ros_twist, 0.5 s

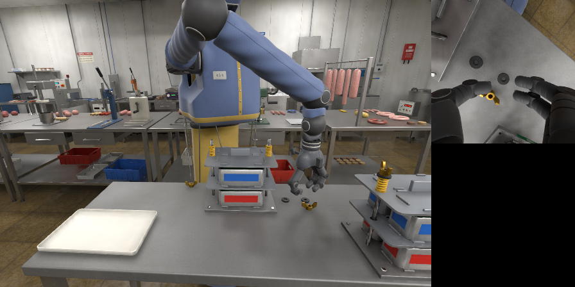R 632 141 44, -3 3 -100, -18 98 3, 39, tips 0 -32 158, 15 30 160, -15 30 160. Base. Camera 1241 -381 485, -92 25 -31, 27 96 -2

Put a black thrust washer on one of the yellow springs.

twist: {linear: {x: 0.001, y: 0.005, z: -0.034}, angular: {x: 0.01, y: -0.02, z: -0.02}}
gripper: {position: 0.038}
thumb: {thumb_x: 0.000, thumb_y: 0.000, thumb_z: 0.000}
index: {index_x: 0.000, index_y: 0.000, index_z: 0.000}
middle: {middle_x: 0.000, middle_y: 0.000, middle_z: 0.000}
cmd_vel: {linear: {x: 0.000, y: 0.000}, angular: {z: 0.000}}
